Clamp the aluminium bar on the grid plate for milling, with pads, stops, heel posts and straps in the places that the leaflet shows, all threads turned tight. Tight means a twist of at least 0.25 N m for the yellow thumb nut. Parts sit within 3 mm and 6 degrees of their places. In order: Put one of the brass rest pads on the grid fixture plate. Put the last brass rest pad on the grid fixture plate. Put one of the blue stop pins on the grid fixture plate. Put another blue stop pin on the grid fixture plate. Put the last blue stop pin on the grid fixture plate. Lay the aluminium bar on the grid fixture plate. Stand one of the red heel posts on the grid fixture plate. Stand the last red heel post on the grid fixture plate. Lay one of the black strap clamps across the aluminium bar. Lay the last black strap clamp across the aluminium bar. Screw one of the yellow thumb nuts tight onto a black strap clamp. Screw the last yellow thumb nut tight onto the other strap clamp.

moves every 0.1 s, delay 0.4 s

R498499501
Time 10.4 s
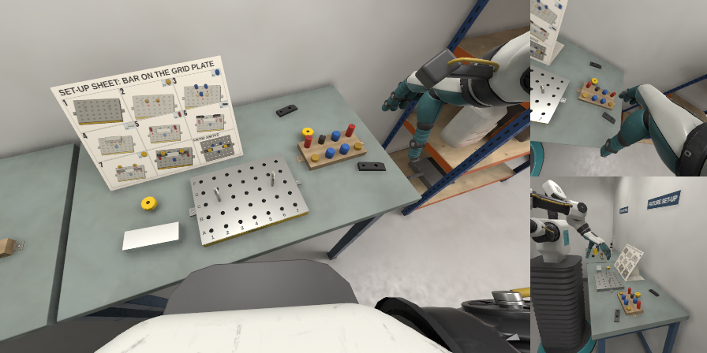C557 R567576326500600500494500600096t515488623i521606624m504606625r487607622l472604602e623512246 E497557

hold
Ri501500500r500489501l500498501
Ri502500500m501500500r500458494l502476507
Rm502500500r502436467l506446496
Rm502500500r503448447l507438468
Ri501500500r502475456l504461454
Rl502488462
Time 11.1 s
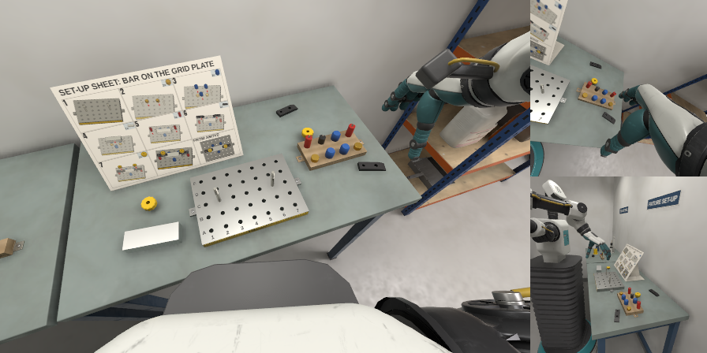C557 R567576326500600500494500600096t515488623i522605624m504606625r487600622l472603603e623513246 E497557

hold
Rr500501495l501501494
R497495500r500500498l500500498
R497488500r500500498e501493499
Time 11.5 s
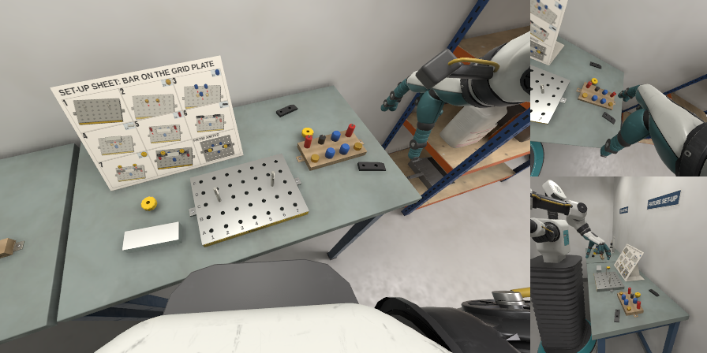C557 R567576326500600500494500600096t515488623i523605624m506606625r490539572l478538570e623513246 E497557

R497479501r500500498e501483499
R498472501r500500498e500475499
R498473501r500501499e501476499
R498476501r500501499e502479500
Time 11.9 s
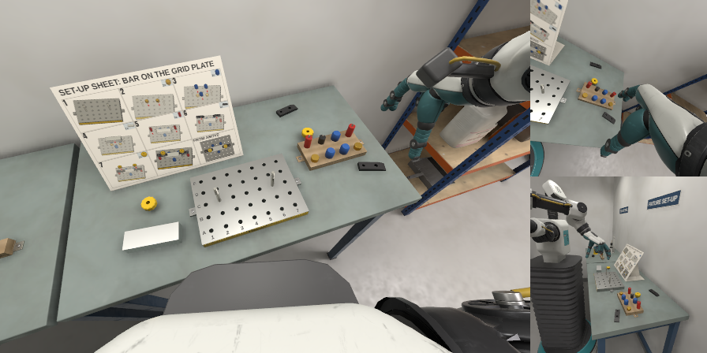C557 R567576326500600500494500600096t515488623i524605624m506606625r490539568l479539560e623512246 E497557

R498481501e503483502
R498489501e504491503
hold
hold
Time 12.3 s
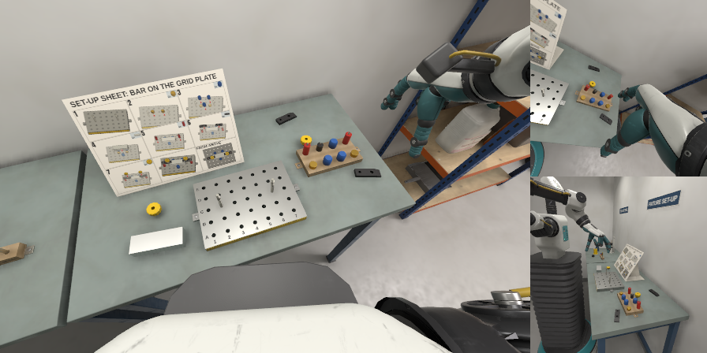C557 R567574327500600500494500600096t515488623i524605624m506606625r490540567l478539560e621511247 E497557

hold
hold
hold
E495499
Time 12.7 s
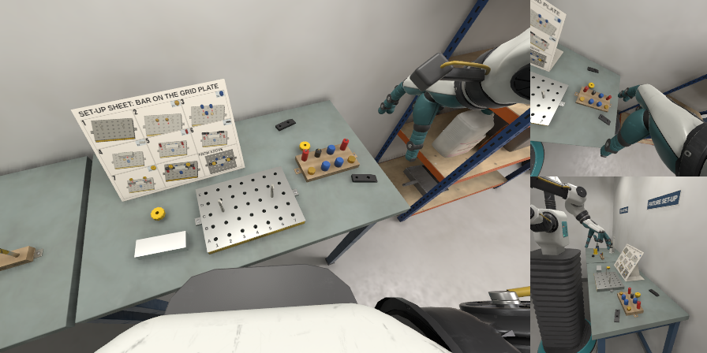C556 R566577328500600500494500600096t515488623i524605624m506606625r490540566l478539560e622510248 E497557

E474495
E442489
E411483
E395480
E399480
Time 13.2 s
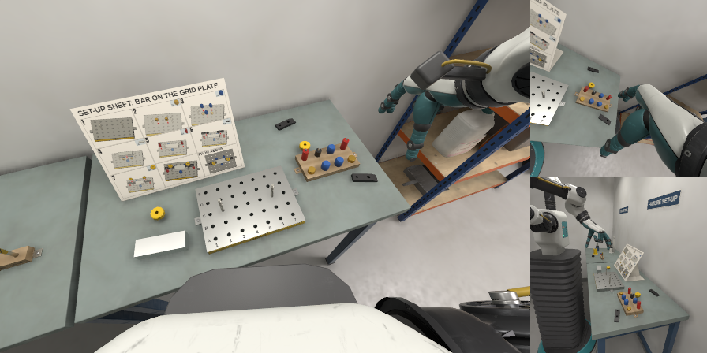C556 R566577328500600500494500600096t515488623i524605624m506606625r490540566l478539560e621510248 E497557

E424485
hold
hold
hold
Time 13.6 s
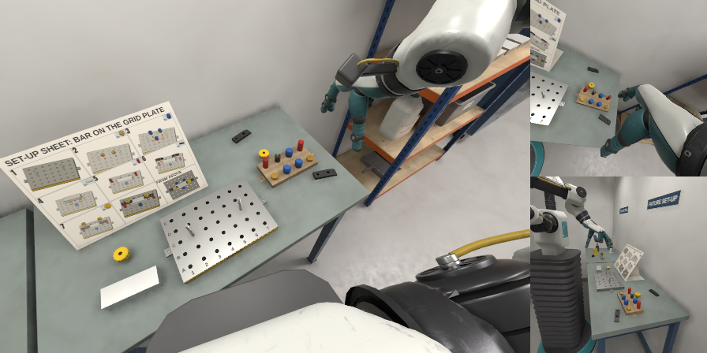C553 R537577341500600500465500594096t515488623i524605624m506606625r490540566l478539560e612511280 E480553

hold
hold
hold
hold
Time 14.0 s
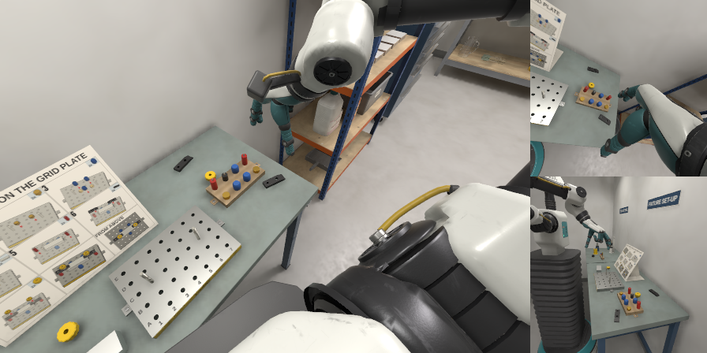C550 R508578344500600500442500582096t515488623i524605624m506606625r490540566l478539560e597511305 E465550

B499499502
B494498509
R498499500 B488495520
B482491531
B476488541
B470485549
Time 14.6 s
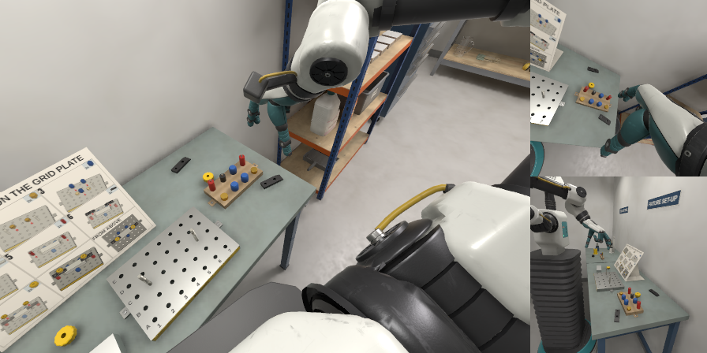C550 R507578344500600500442500581096t515488623i524605624m506606625r490540566l478539560e597511306 E465550

B464483558
B461480565
B458478572
B455476577
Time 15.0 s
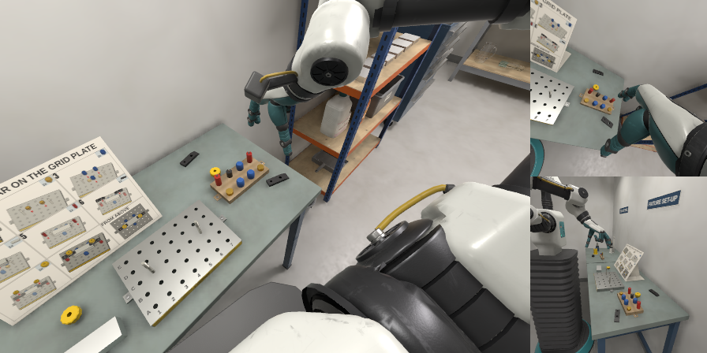C550 R508578344500600500442500581096t515488623i524605624m506606625r490540566l478539560e598513306 E465550

B453476580
B452475581
B453475581
B453475580
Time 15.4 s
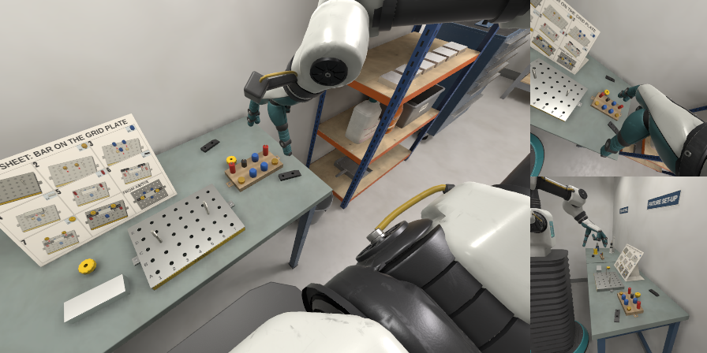C550 R508578345500600500442500581096t515488623i524605624m506606625r490540566l478539560e597512307 E465550

B455477576
B458479571
B461480565
B465482559
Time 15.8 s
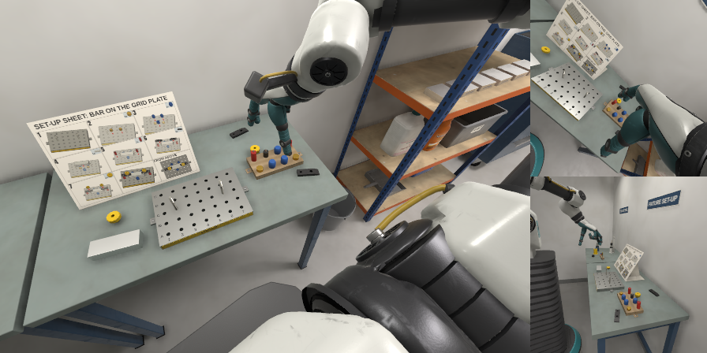C550 R508578345500600500442500581096t515488623i524605624m506606625r490540566l478539560e597512307 E465550

B471485550
B475488542
B481491531
B487494521
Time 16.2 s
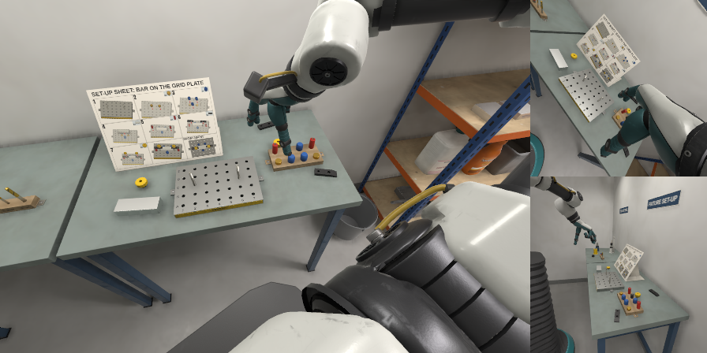C550 R507578345500600500442500581096t515488623i524605624m506606625r490540566l478539560e596512307 E465550

B494497510
hold
hold
hold
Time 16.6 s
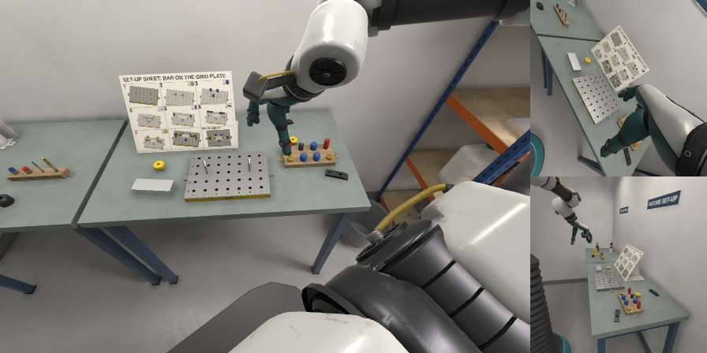C550 R507578345500600500442500581096t515488623i524605624m506606625r490540566l478539560e595511306 E465550

hold
hold
hold
R497499499
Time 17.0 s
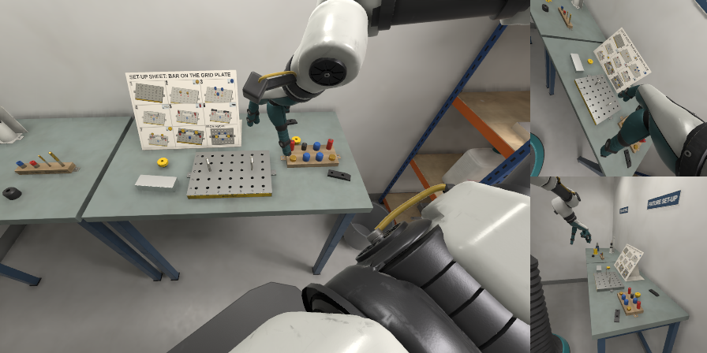C550 R507578344500600500442500581096t515488623i524605624m506606625r490540566l478539560e596511306 E465550

R495499498498501502500
R492499496496502504500
R488499494493504507500
R485499493490506509500
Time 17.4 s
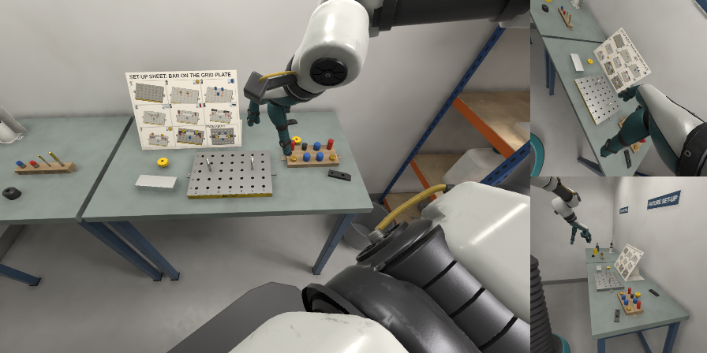C550 R507578344500600500442500581096t515488623i524605624m506606625r490540566l478539560e597512306 E465550

R482498491487508512500
R479497490484509515500
R476495489481511518500
R474492490478513519500
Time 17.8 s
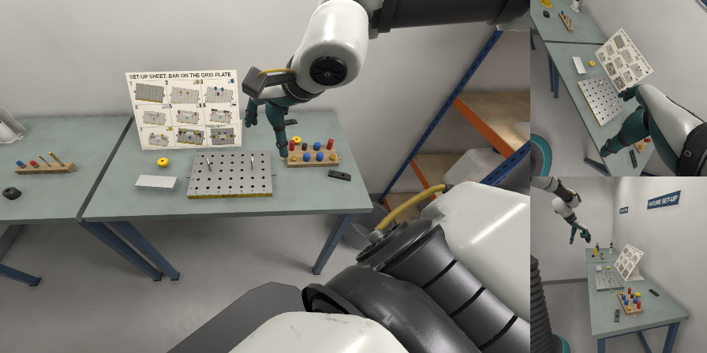C550 R505578343495600495444501583096t515488623i524605624m506606625r490540566l478539560e597513307 E465550

R473489492475516521500
R472485495472518522500
R472482499469520524500
R474479505466522524500
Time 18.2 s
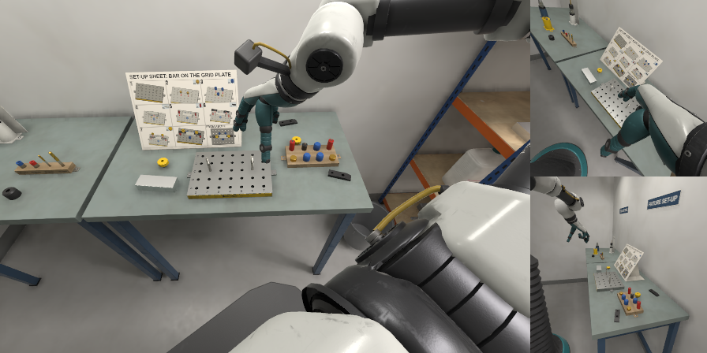C550 R497577339474593476454509588096t515488623i524605624m506606625r490540566l478539560e597516310 E465550

R476476512462524526500
R480475520460526526500
R485475530457528527500
R491478539453530527500
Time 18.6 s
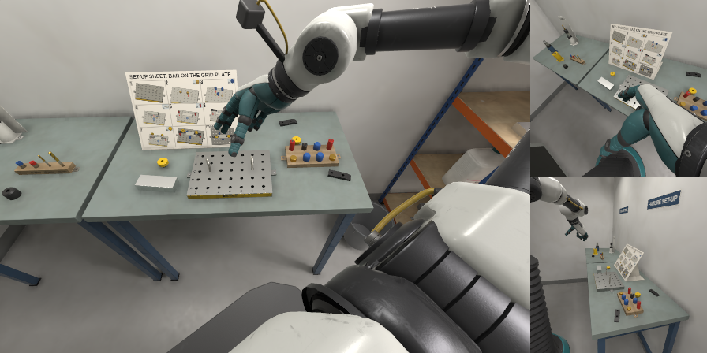C550 R486571336441568456469532590096t515488623i524605624m506606625r490540566l478539560e597522313 E465550

R498483549450531527500
R506492557448533527500
R516502563447534527500
R526515568444535528500
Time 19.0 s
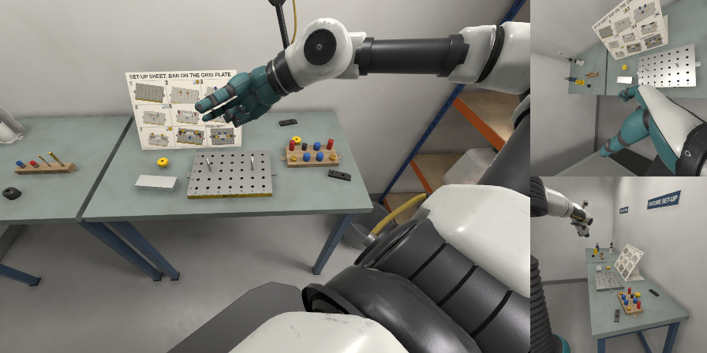C550 R477560343410516460480568570096t515488623i524605624m506606625r490540566l478539560e599533316 E465550

R535529569443536528500
R544543568442537528500
R552550564443540529500
R557547559449541530500
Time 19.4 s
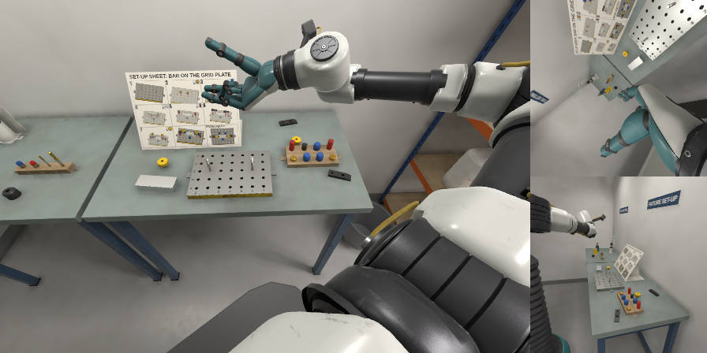C550 R480555367406468510470593520096t515488623i524605624m506606625r490540566l478539560e600545318 E465550

R558534551459540529500
R558522545467540529500
R557516539472539529500e498521496
R556517531474539530500e497519497
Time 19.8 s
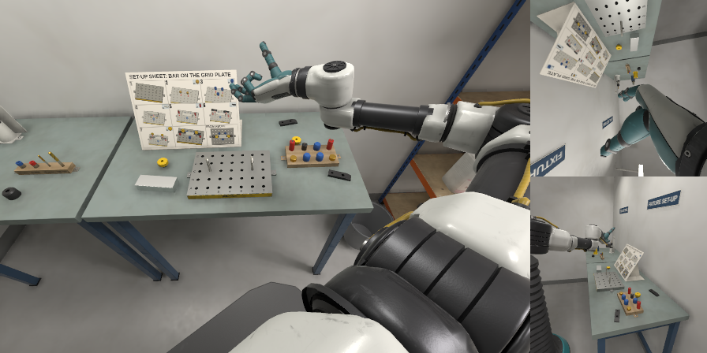C550 R498570397444474578433570475096t515488623i524605624m506606625r490540566l478539560e602559316 E465550

R554519524476538531500e497519499
R552522518478538532500e495520498
R548524513480537532500
R544526507482537532500
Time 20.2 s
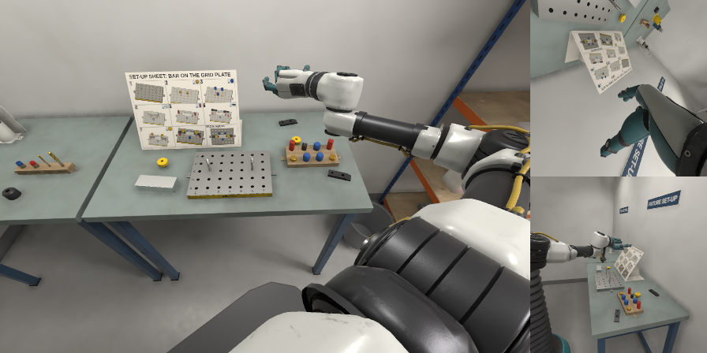C550 R524584417498510599404526496096t515488623i524605624m506606625r490540566l478539560e602569313 E465550

R538526502484535530500
R535527498485535529500
R530526496487533527500
R525525493488532525500
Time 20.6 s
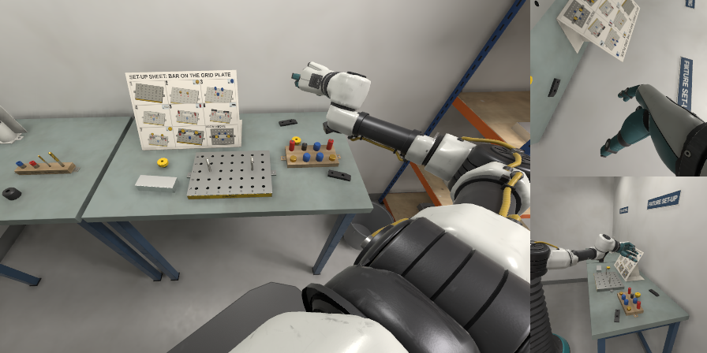C550 R547596425533549581410490543096t515488623i524605624m506606625r490540566l478539560e600577312 E465550

R521525491489531524500
R517524490490530522500
R514523489491528520500
R511521488491526517500
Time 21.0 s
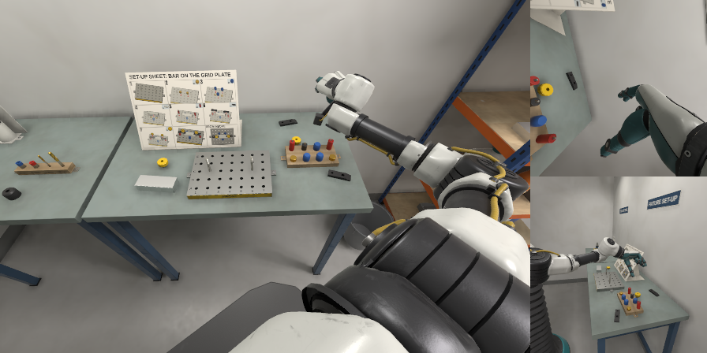C550 R561609424538579549449474582096t515488623i524605624m506606625r490540566l478539560e598583312 E465550

R509519488492523515500
R506517489493521513500
R505515490494519511500
R503513490495517509500
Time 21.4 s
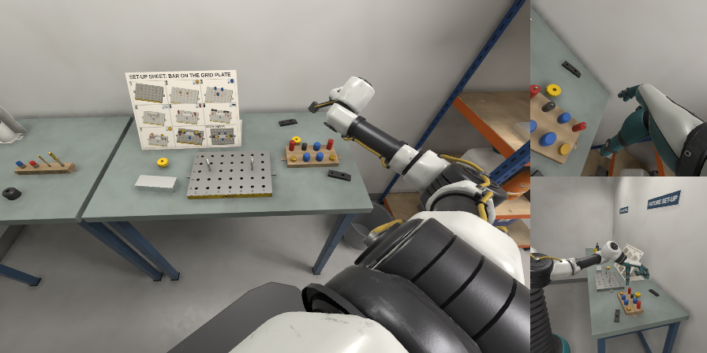C550 R569621419525594522495478597096t515488623i524605624m506606625r490540566l478539560e594589312 E465550

R502510491496514508500
R501507493497511506500
R501505494497509504500
R500504495498506503500
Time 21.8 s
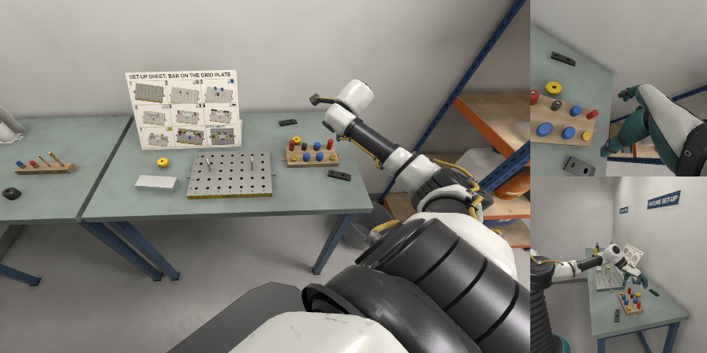C550 R571629414510599507527490596096t515488623i524605624m506606625r490540566l478539560e592592312 E465550

R499501497499503502500
hold
R500498499
hold
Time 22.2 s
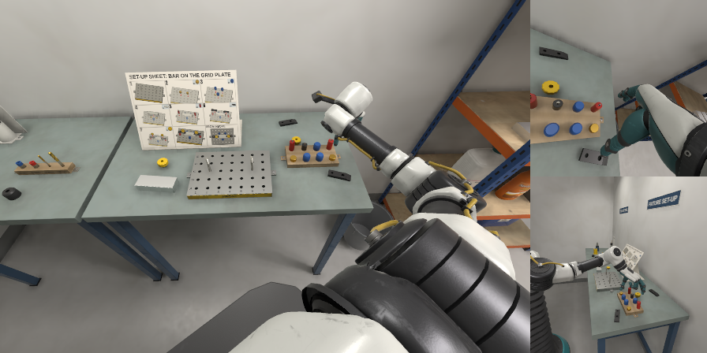C550 R572633412502600501544498590096t515488623i524605624m506606625r490540566l478539560e590594313 E465550

hold
hold
hold
R499498499
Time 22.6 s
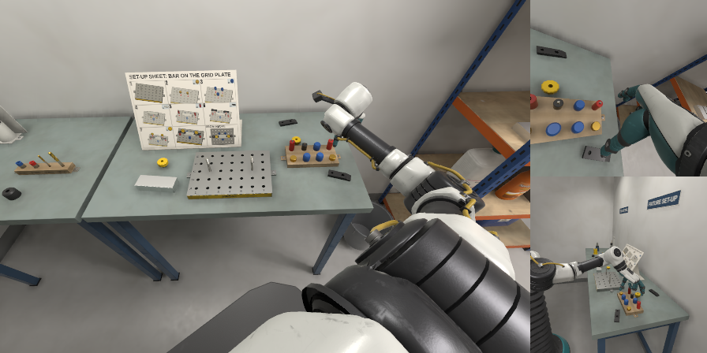C550 R572634411500600500546500589096t515488623i524605624m506606625r490540566l478539560e590594313 E465550

R498497498
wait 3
R499509499500502500500t500511501i500485501m500488500
R499521499500504500500
R499532499499506500500t500513501i500487500m500488500
R499534499500506500500t500512500i500490500m500488500
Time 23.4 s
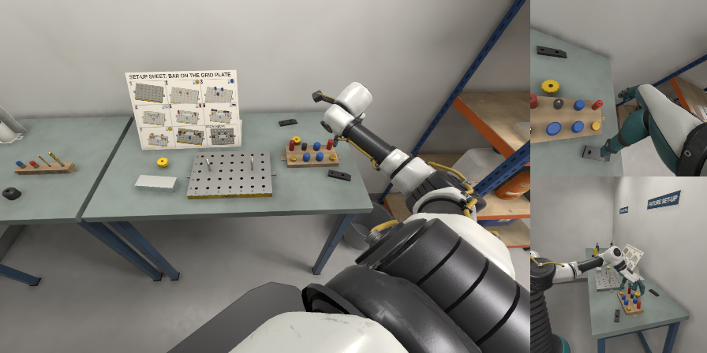C550 R572633411500600500546500589096t515488623i524605624m506606625r490540566l478539560e590594312 E465550

R499531499500505499500t500513500i500488500m500488500
R499525499500504499500t500512500i500488500m500488500
R499515499t500511500i500489500m500488500
R499509499t500510500i500495500m500490500
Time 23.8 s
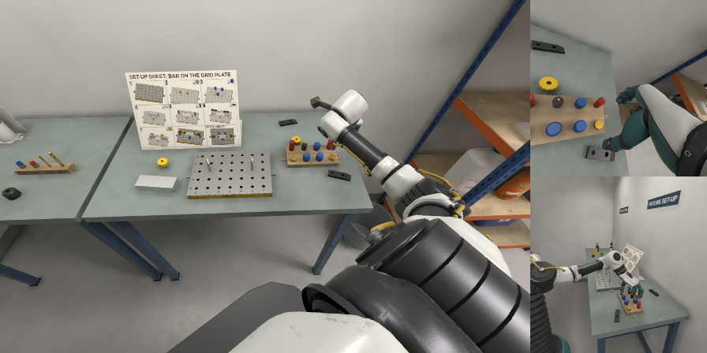C550 R572641411500600500550500587078t515499624i524590625m506595625r490540566l478539560e585600312 E465550

R500503499501500500500t500503500i500496500m500495500
R500501499t500503500m500497500
Rt500500499
Rt500507499i500496499m500495499r500500499l501500499
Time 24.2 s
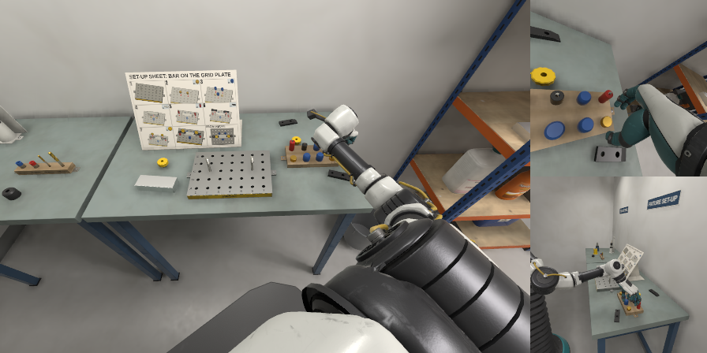C550 R572652411500600499555501584050t515513624i524577625m506580625r490540566l478539560e578607311 E465550

Rt500502500i500498500m500498500r501500500l501500500
Rt500507499i500496499m500496499r500500498l500500498
Rt500499500i500502500m500502500r500500501l500500501
R499504498
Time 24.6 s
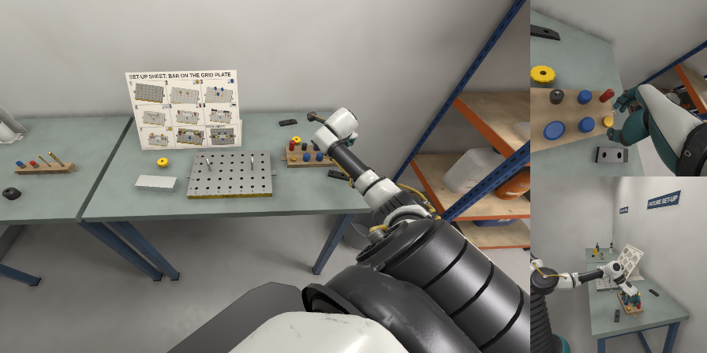C550 R572653411500600500555500584040t515519624i524573625m506574625r490540566l478539560e578608311 E465550

R498514498t500497501l500500501
R498521497
R499520499
R499513499
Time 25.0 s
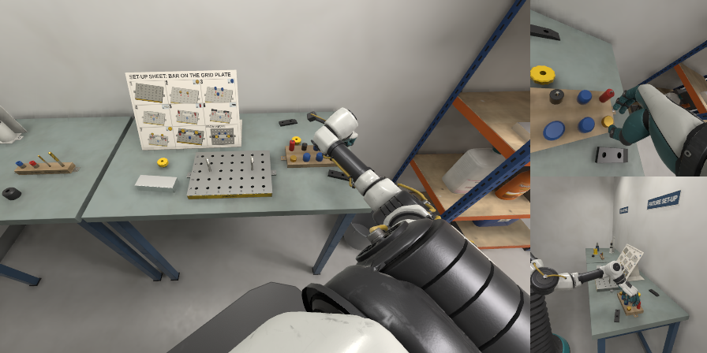C550 R572653411500600500555500584032t515523624i524571625m506571625r490540565l479539559e578608310 E465550

R500506499
hold
hold
hold
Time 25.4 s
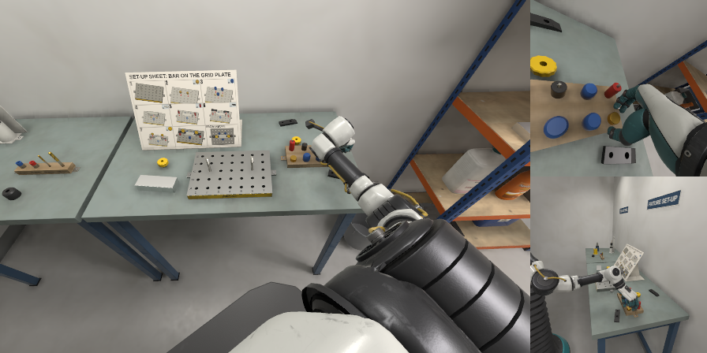C550 R572661410500600500555500584037t515521624i524572625m506573625r490540566l478539560e575611309 E465550

R499498499t500513500i500490500m500489500
hold
Rt500513500i500489500m500488500
Rt500502499i500501500m500500499
Rt501509497i499499499m500498498r500500498l501500498
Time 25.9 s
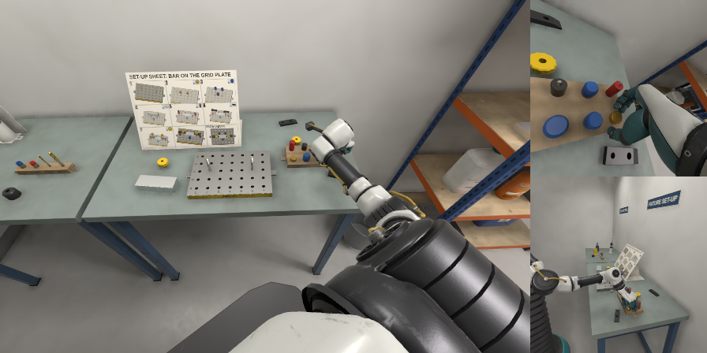C550 R572662410500600500555500584036t515521624i524572625m506573625r490540566l478539560e574611309 E465550

Rt502516494i499495498m500495497r500500497
Rt502519493i499492497m500492496l501500497
Ri499490497m500490496r500500497
R499490499r500500497l501500497
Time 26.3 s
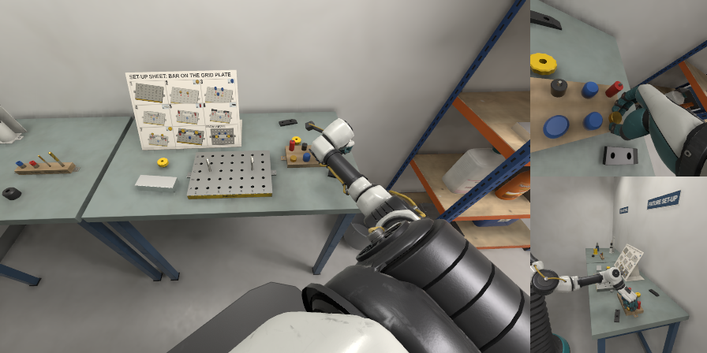C550 R571662410500600500555500584021t515529625i524565625m506565625r490540566l478539560e574611309 E465550

R499477499r500500497
R491464498500496500500r500500497l500500498
R476458496500491500500r500500497l500500498
R458459493500487500500
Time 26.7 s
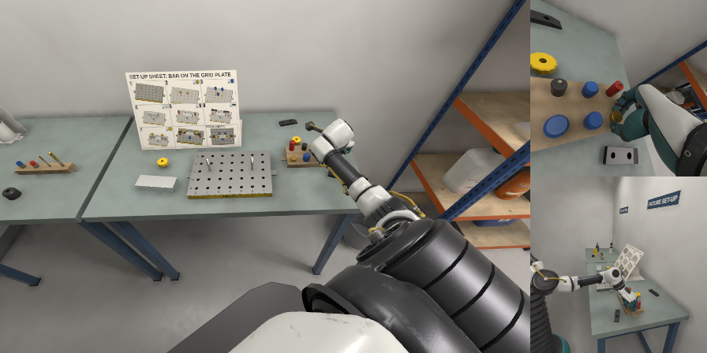C550 R571662410500600500555500584018t515532624i524565625m506565625r490540563l479539557e574611309 E465550

R446465491500485500500r500501497l500501498
R438473490500484500500
R435478490500484500500
R433483490499484500500
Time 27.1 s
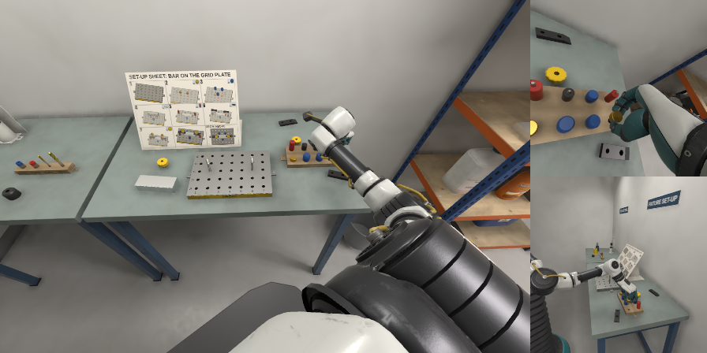C550 R565649409500600500548500588018t515532624i524565625m506565625r490540559l479539554e578608310 E465550

R432485490499484500500r499501499l500501499
R431488489500483500500
R432491489500484500500
R433494489500484501500r500502499l500501499
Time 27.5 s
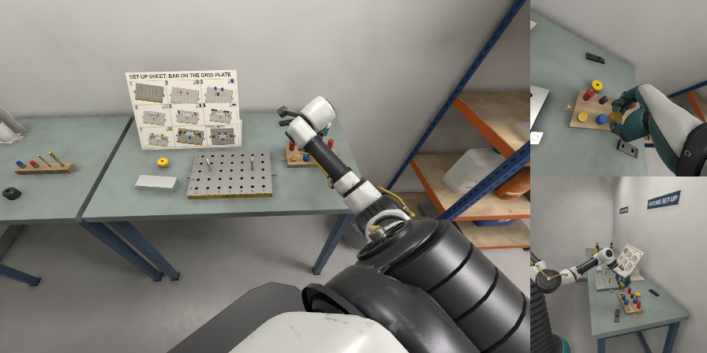C550 R542639406500600500528500596018t515532624i524564625m506565625r490541557l479540552e570613311 E465550

R431496489500484501500
R433500489500484500500
R433503489500484500500
R434508489500484501500
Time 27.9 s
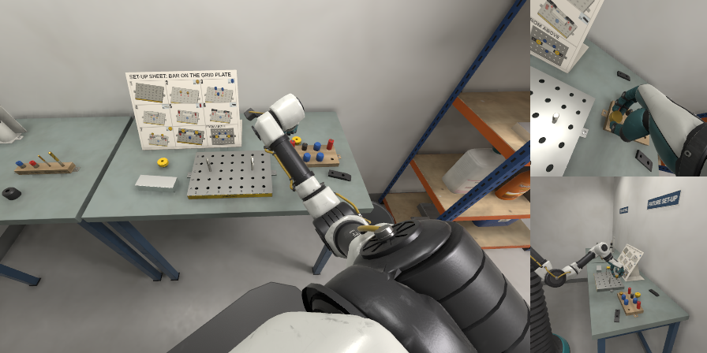C550 R515635402501600500506500600018t515532624i524564625m506565625r490542556l478541551e547620311 E465550

R435513488501484501500
R441520489501485501500
R452526491500486500500
R468529494500489500500
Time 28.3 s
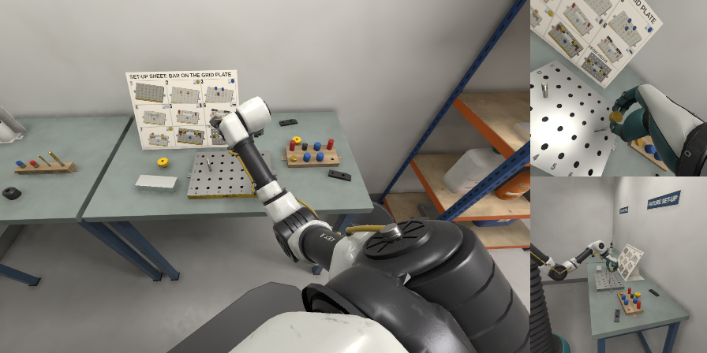C550 R488636398501600499484501599018t515532624i524564625m506565625r490543556l478542550e525621308 E465550

R483526496500493501500
R494521498501496501500
R498513498
R500507499
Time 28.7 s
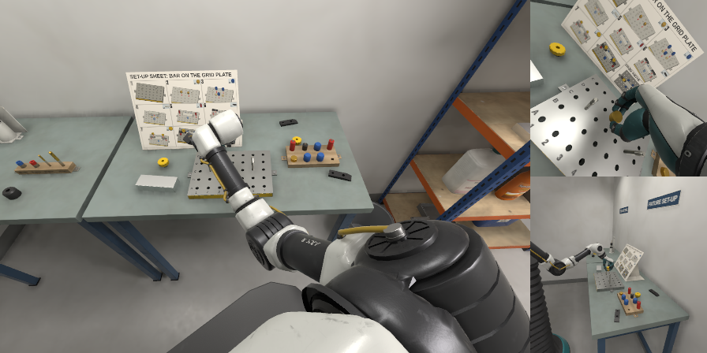C550 R466646394501600499464501593018t515532624i524564625m506565625r490543556l478542550e510619304 E465550

hold
R500500499
hold
hold
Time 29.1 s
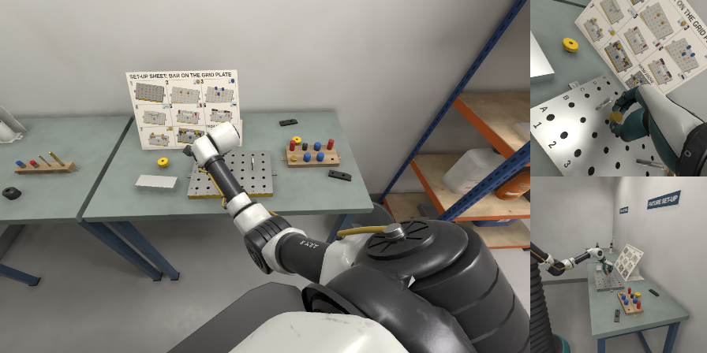C550 R463654394500600500459500591018t515532624i524564625m506565625r490543556l478542550e509619302 E465550

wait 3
R500498498
R501500496
R502502495
R501503496
R500503498
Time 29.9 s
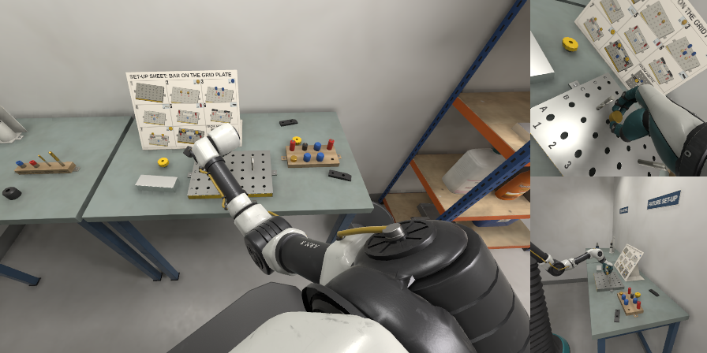C550 R463654394500600500459500591018t515532624i524564625m506565625r490543556l478542550e509619302 E465550

R500504499
R500504498
R500504498
R500503499
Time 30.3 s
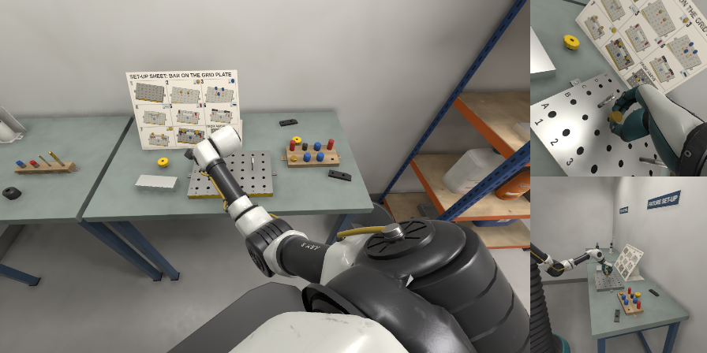C550 R464656393500600500459500591018t515532624i524564625m506565625r490543556l478542550e510620301 E465550

R500504499
R500504498
R500504498
R500504498
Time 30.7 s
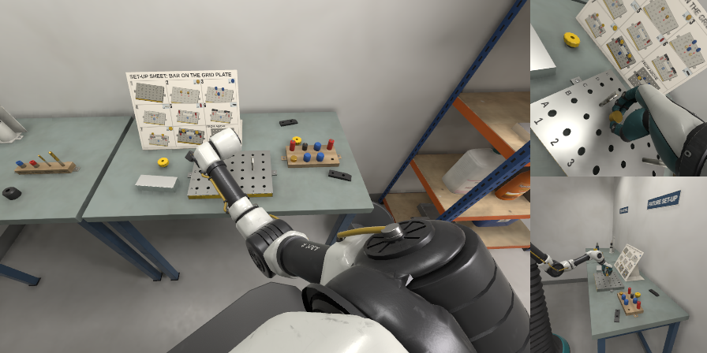C550 R464658393500600500459500591018t515532624i524565625m506565625r490543556l478542550e510620300 E465550

hold
hold
hold
Rt501509498i499494499m500495499
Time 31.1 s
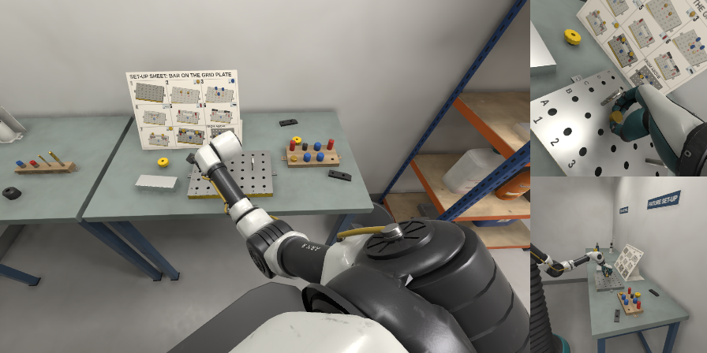C550 R464661393500600500459500591018t515532624i524565625m506565625r490543556l478542550e510621300 E465550

R500498499t500501500i500499500m500499500
R500497499t500498500i500502500m500502500
R500496499t500496500i500504500m500504500
R503487503500499499500t500492500i500507500m500507500r500499502l500499501
R509479509500496500500t500491500i500507500m500507500r500498504l500499503
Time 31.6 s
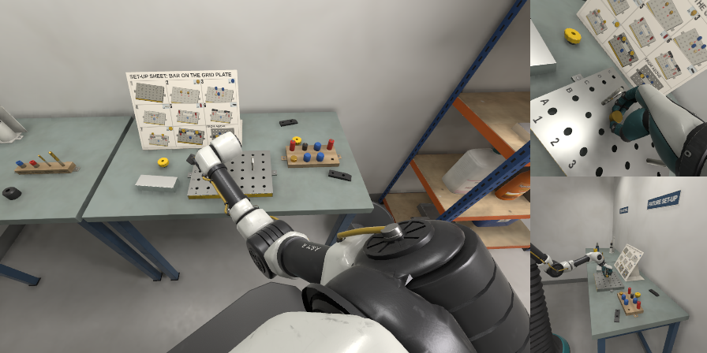C550 R464661393500600500459500591018t515532624i524565625m506565625r490543556l478542550e510621300 E465550

R521476523500492500500t500494500i499504500m500504500r500497505l501498506
R532482533500489500500m500501500r500499506l501499504
R542486538500488500500
R547489536500487500500r500500502l500500502
